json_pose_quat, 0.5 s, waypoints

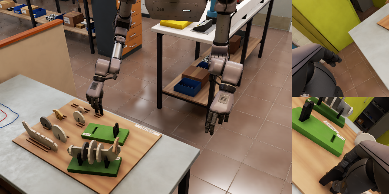R 238 -379 67, 6 0 -100, 99 -11 6, 8, tips 15 35 124, 22 59 125, 5 57 125, -11 40 66, -27 38 59. L 445 241 231, 5 -1 -100, -96 26 -5, 96, tips 15 12 123, 26 -105 124, 5 -106 125, -11 -40 66, -27 -38 60. Base. Camera 1378 227 983, -79 -23 -56, -26 96 -3
{"right": {"position": [0.238, -0.379, 0.067], "rotation": [0.020, 0.744, 0.667, 0.019], "gripper": 0.008, "thumb": [0.015, 0.035, 0.124], "index": [0.022, 0.059, 0.125], "middle": [0.005, 0.057, 0.125], "ring": [-0.011, 0.040, 0.066], "little": [-0.027, 0.038, 0.059]}, "left": {"position": [0.445, 0.241, 0.231], "rotation": [0.015, -0.609, 0.793, -0.019], "gripper": 0.096, "thumb": [0.015, 0.012, 0.123], "index": [0.026, -0.105, 0.124], "middle": [0.005, -0.106, 0.125], "ring": [-0.011, -0.040, 0.066], "little": [-0.027, -0.038, 0.060]}, "base": [0.000, 0.000, 0.000]}

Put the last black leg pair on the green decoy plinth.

{"right": {"gripper": 0.000, "thumb": [0.019, 0.065, 0.111], "index": [0.020, 0.045, 0.120], "middle": [0.005, 0.043, 0.118], "ring": [-0.011, 0.040, 0.063], "little": [-0.027, 0.038, 0.056]}, "left": {"ring": [-0.011, -0.039, 0.067]}}
